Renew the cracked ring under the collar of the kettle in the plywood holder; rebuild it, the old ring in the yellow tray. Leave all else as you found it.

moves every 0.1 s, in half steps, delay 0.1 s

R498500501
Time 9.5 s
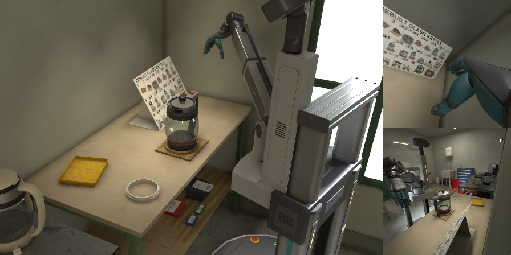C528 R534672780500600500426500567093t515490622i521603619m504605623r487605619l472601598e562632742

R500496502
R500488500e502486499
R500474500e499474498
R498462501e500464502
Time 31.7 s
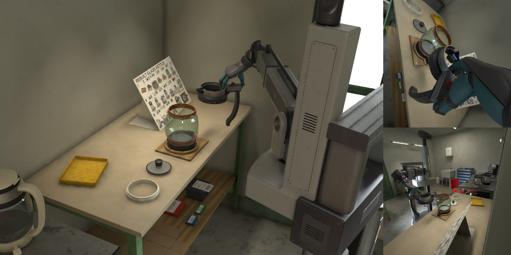C528 R556694721495597525402500480084t515497622i524596621m506596623r492528564l483531557e585646693

R539520507500530500500
R529528509500524500500
R521550509500516500500
R510574509
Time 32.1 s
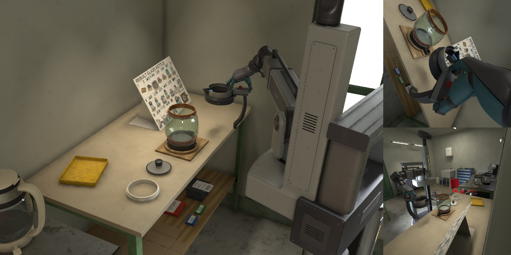C528 R565700723500597526400500501084t515497622i524596621m506596623r492528564l483531557e592651688

R498588510
R488594507
R484598507
R484598507
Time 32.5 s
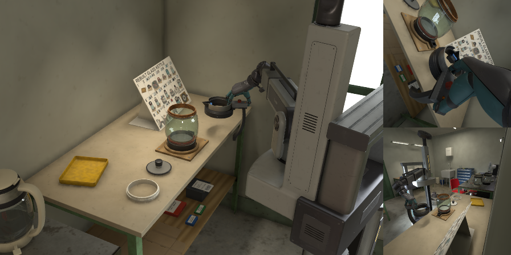C528 R564721724501597526400500503084t515497622i524596621m506596623r492528564l483531557e592667689

R484594507
R487584505
R491564504
R493544503
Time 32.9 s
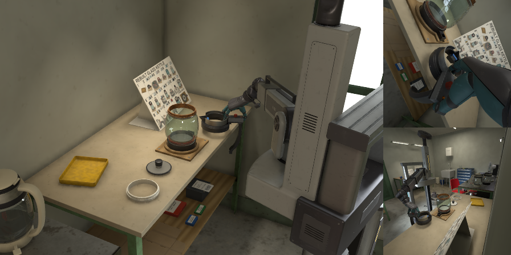C528 R562742726501597526400500503084t515497622i524596621m506596623r492528564l483531557e590685691

R496532499
R498522500t501524500i500490502m499489500
R498510500t500508501i500497501m500496500r500500499l500501500
R498502500t500499500i500499500m500501500r500500501l499500500
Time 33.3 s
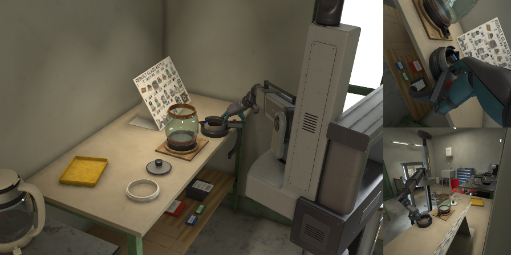C528 R561748726501597526400500503085t514497622i524597621m506596623r492528564l483531556e589692692

Ri500499500r499500500l500500501
Rt501500500i501500500m500501500r500500499l501500500
Rt501500500m500501500r500500499l501500500
Rt501498500i500502499m500503500
Rt500498501i500502499m500503500
Ri500502499
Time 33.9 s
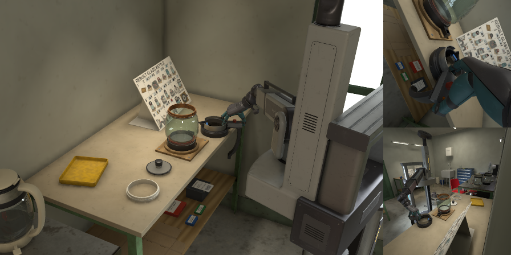C528 R561748726500597526400500503090t515493622i524599621m506599623r492528564l483531556e589692692

Rm500502500r500500501l500500502
Rt500499500i500502500m500504500r500500505
Rr499502509l499501507
Rt501499499i500502500l499501510
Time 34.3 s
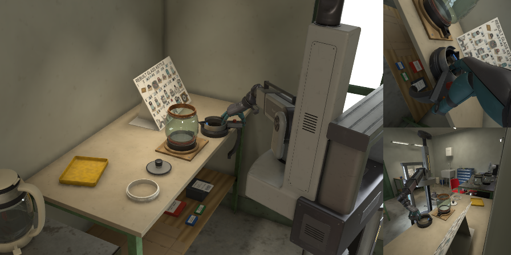C528 R561748726501597526400500502093t514492623i524602620m506602623r493528566l483531557e589692692

R500496500r499502507l500501510
R500476500m500501500r500501505l500501507
R498452500t500501500i500499501m500499500l500501505
R496432499498502500500t500505500i500495502m500495500r500501501
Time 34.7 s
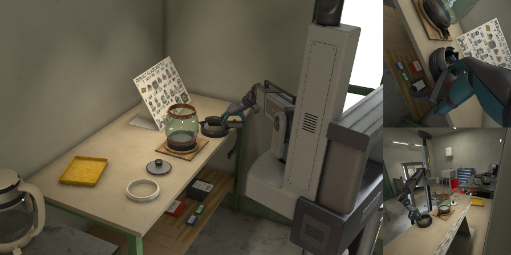C528 R561746726501597526400500502093t515491622i524603619m506604623r491531577l482532568e589690691

R491422496496502501500t500508500i500492502m500492499
R481414485494504501500t500510500i500491503m500490500
R469414474492506500500t500510500i500491502m500490500
R455420463491506502500t500511500i500492502m500489500
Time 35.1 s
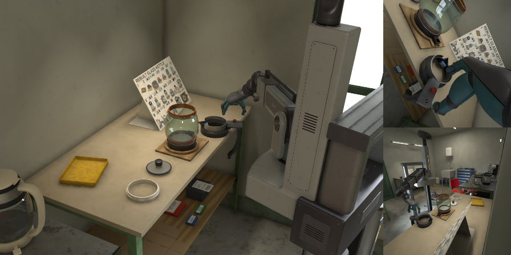C528 R559729724501597523400500504082t515499622i524595621m506596623r492532578l482532571e588675690

R445430454491506502500t500511500i500492501m500489500
R438440449491506502500t500509500i500491500m500489500
R433446445489506502500t500506500i500490500m500489500
R431454443489504502500t500505500i500490500m500489500
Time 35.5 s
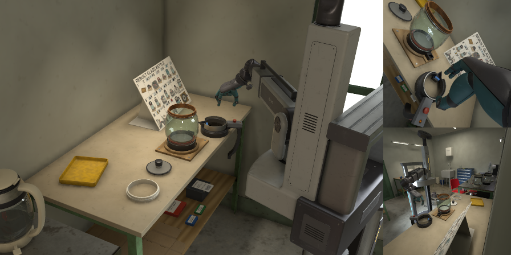C528 R548712714501599517400499509057t515512622i524584623m506583623r492532578l482532571e578661682

R430458441491504502500t500505500i500490500m500489500
R430462441491506502500t500506500i500490500m500494500
R428462438491506502500t500507500m500494500
R428464438491506502500t500507500i500495500
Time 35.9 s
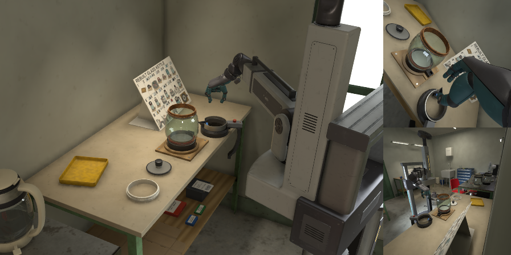C528 R532702700501599510401499514037t515518622i524571623m506570623r492532578l482532571e566653671

R428468438489506502500t500508500
R430474441489504502500t500505500
R436484446491504502500t500501499i500498499
R453500463t499502500i500499500
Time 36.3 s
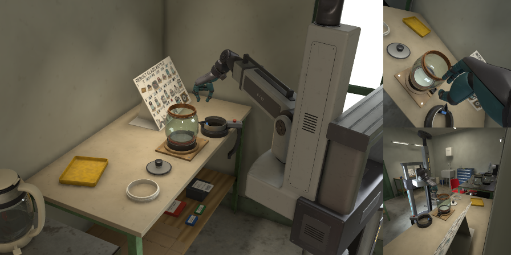C528 R516695686501600503402500518024t516527622i524566623m506566623r492532578l482532571e554647660

R472512479496502501500
R488510491i500501500
Rt500501500
hold
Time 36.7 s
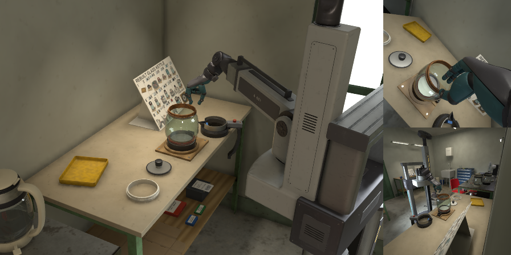C528 R509696680500600500402500520022t515528622i524566623m506566623r492532578l482532571e548648655

hold
hold
R501520504
R503538505
R501540504
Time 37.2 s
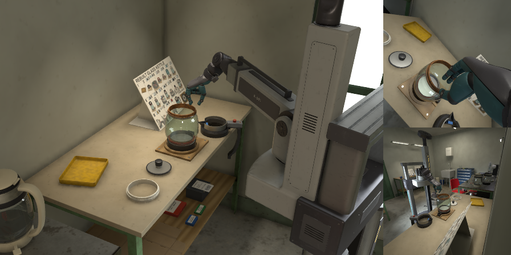C528 R509698680500600500402500520022t515529622i524566623m506566623r492532578l482532571e548649656

R500534502t500503500m500497500
R500528502t500506500i500497500m500494500
R500522502m500494500
R500514502t500505500i500496500m500494500
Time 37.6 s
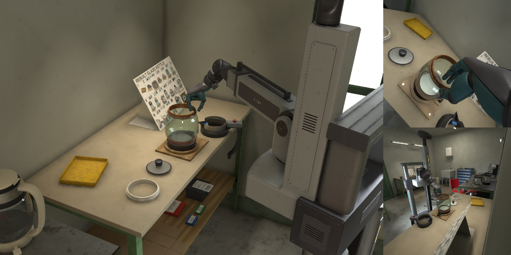C528 R510705680500600500402500520018t515531622i524566623m506563623r492532578l482532571e549656656

Rt500505500i500496500m500494500
Rt500505500i500496500m500494500
Rt500503499i500496499m500494499
Rt500499499i500495499m500499499
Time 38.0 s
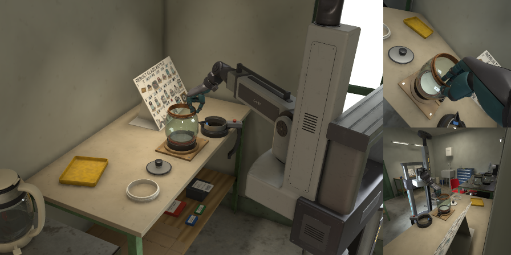C528 R510707680500600500402500520006t515537623i524561623m506556624r492532578l482532571e549657656

hold
Ri499500500
Ri500498500
Ri500495499
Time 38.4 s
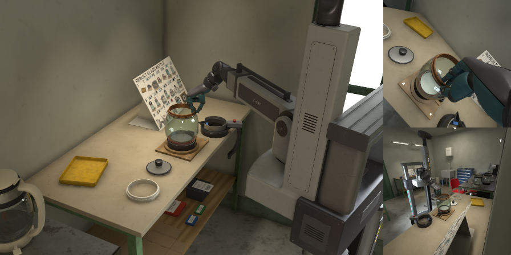C528 R510707680500600500402500520005t515536622i524557622m506556623r492532578l482532571e549657656

Rt501506498i500497499m500497498r500499499l501500499
Rt501512496i498496499m499494498r500499496l501499497
Rt502516494i498494498m499492497l502499496
R500496500i498493498r500499496l502499496
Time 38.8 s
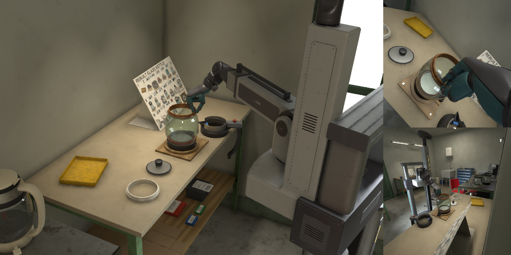C528 R510707680500600500402500520001t515538621i523554621m506554622r492531576l482532569e549657656

R500476502i499492497m500492496r500499496l502499496
R498452501r500499496l501499496
R489432493r500499496l501499496
R475426486i498494498r500499496l501500496
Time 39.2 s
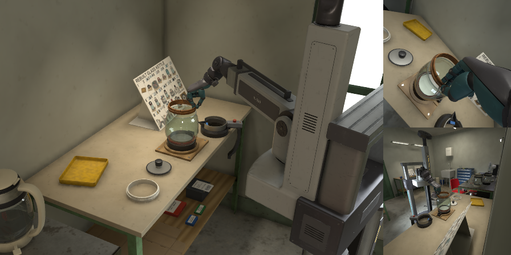C528 R509700680500600500402500520000t515539621i524553621m507553622r492530572l484530563e548652656

R448450469r500499496
R424482456r500499496l500500498
R417512452i498493497r500499496l500500498
R417528452
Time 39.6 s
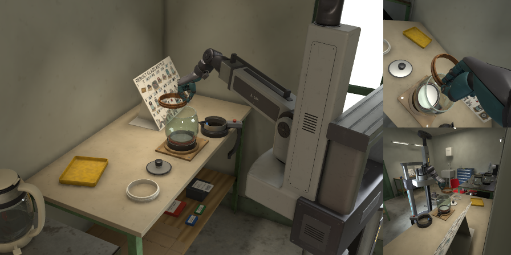C528 R496691672501600500402500520000t515539621i523554621m507553622r492529568l484530559e539644650

R417538452r500500496l500501499
R419540452
R420542455
R420542455500502502500
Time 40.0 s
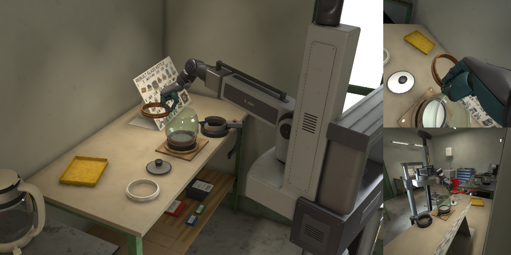C528 R478699661501600500402501520000t515539621i523554621m507553622r492528565l483531557e524650642

R419542452500508502500
R419542452500516502500
R419542452500524502500
R419542452501530502500
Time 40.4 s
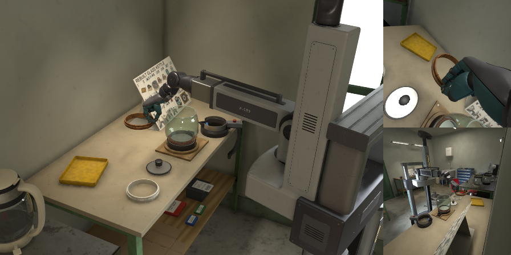C528 R460709650501600500404501528000t515539621i523554621m507553622r492528565l483531557e509657632

R421542453501532502500
R421542453500532502500t500514495i499493498r500501498l501500500
R419542452500532500500
R418540454500532500500
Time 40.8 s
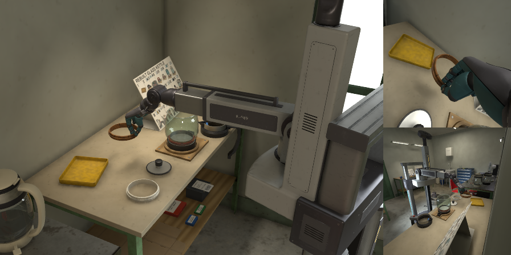C528 R442718639500600500414500551000t515539621i523554621m507553622r492529564l483531557e492665618

R420540455500530502500
R419542452501532502500
R421540453502532500500
R421540453500530500500
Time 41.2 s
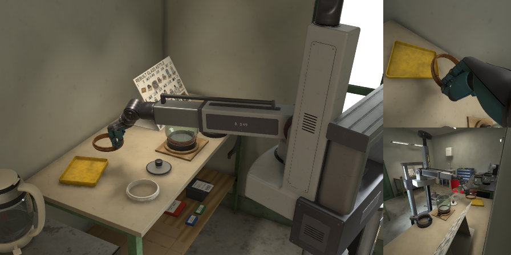C528 R423727628500600500429500570000t515539621i523554621m507553622r493529564l483531556e472673605

R422540455500530502500
R420540455500532502500
R422538455500530500500
R429534459500528500500
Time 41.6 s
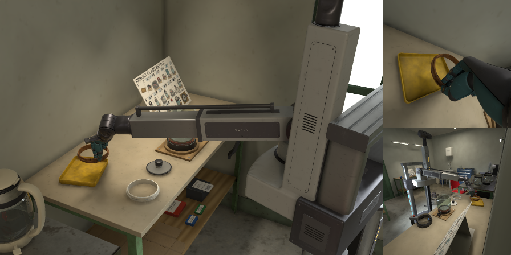C528 R405736618500600500448500585000t515539621i523553621m507553622r493529564l483531556e450681592

R448526469500520502500
R468516480500512502500
R485508493500506500500
R496502499500502500500t501514494i500495498m498491496
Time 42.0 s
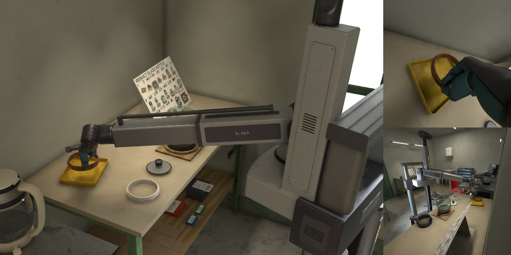C528 R395742611500600500460500592000t515539621i523553621m507553622r493529564l483531556e435686584

hold
hold
R500498502
Rm500492496
hold
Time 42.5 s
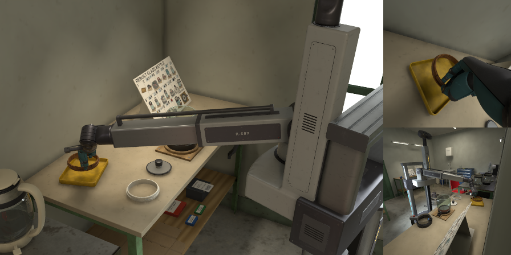C528 R395742611500600500460500592000t515539621i524554621m505553623r493529564l483531556e434687583

hold
hold
hold
R501498502
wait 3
R502518499500500498500
R503538497
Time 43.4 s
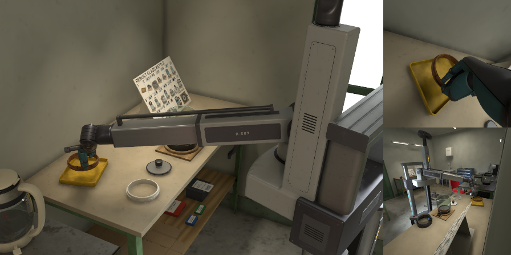C528 R395742611500600500460500592000t515539621i524554621m505553623r493529564l483531556e434687583

R503540497502500499500
R502534500
R501528502
R501522502t500510496i499495499m500494497
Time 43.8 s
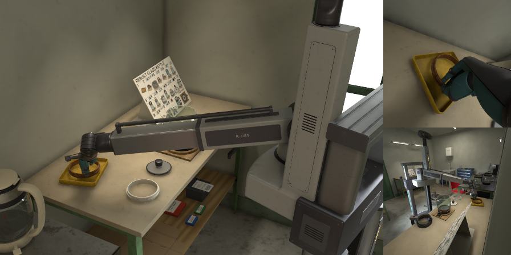C528 R395751610501600501460499592000t515539621i524554621m505553623r493529564l483531556e434694582

Rt500503499i500498500m500498499r500500499
Rt500499500i500500499m500501500r500499500
Ri500501500r499500500
Rm500501500r500501500
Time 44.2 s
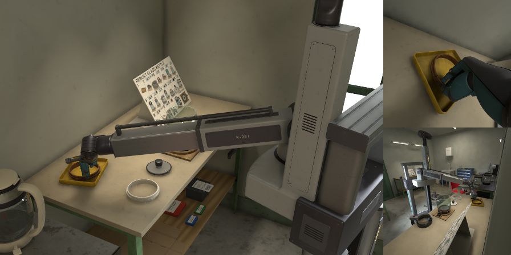C528 R395753610501600501460499592002t515537622i524555621m505555623r493529564l483531556e434696582

Rt500499500i500502500m500501500r500501500
Rt500497500i500503500m500503500r500500499
hold
Rt500497500i500504501m500504500r500500503l500500502
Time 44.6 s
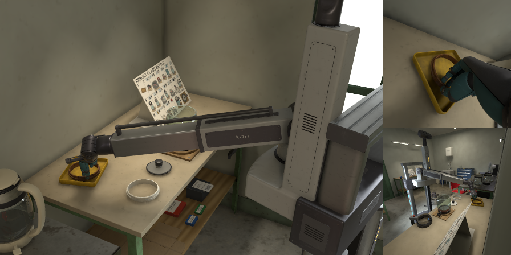C528 R395753610501600501460499592007t514535622i524557621m505557623r493529565l483531556e434696582

Ri500505501m500505500r499501507l499500505
Ri500505501m501504500r499501505l499501510
R500496502t501498500i500504501m501503500r499502508l499501507
R501476502498498500500t501496501i499506501m501504500r500501503l500500503
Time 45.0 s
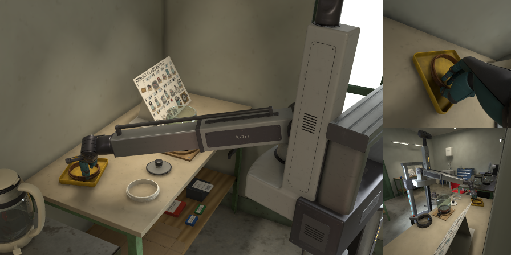C528 R395753610501600501460499592014t514533622i524563622m506562623r492530571l482531563e434696582

R504456501498494500500t500496500i499504500m500504500r500501503l500501502
R516450500500482500500i500501500r500500504l500501505
R529456498500472500500t500499500i500499500m500501500
R542468495500466500500l500501504
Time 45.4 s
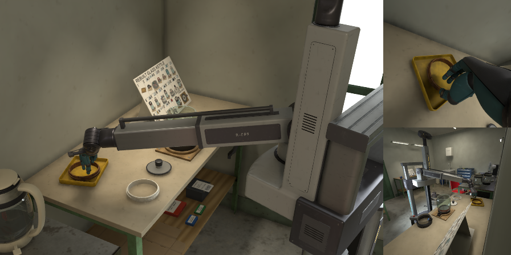C528 R398744610501600501451499587022t515529622i524567623m506566623r492531577l482532568e437689583

R548478495500464502500
R554484496500464502500
R554490496498466500500
R552492496498466500500
